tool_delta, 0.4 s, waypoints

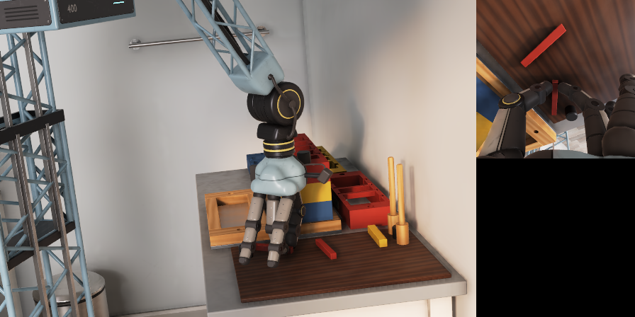R 47 504 1354, -1 100 0, -49 0 -87, 9, tips 0 -18 175, 30 118 163, 0 14 178, -30 115 165. Base. Camera 537, -2 24 97, 100 9 0

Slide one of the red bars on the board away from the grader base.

R506503500500500505498t500501500i500500500m500499500r500502499 B500500500
